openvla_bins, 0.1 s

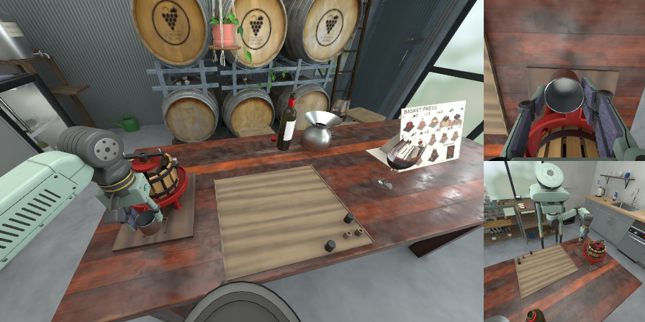R -268 161 452, 1 76 64, -97 16 -16, 51. Base. Head 0 40. Camera 554, 0 -77 -64

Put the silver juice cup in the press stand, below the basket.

124 131 129 128 129 129 88 128 128 128 128 128
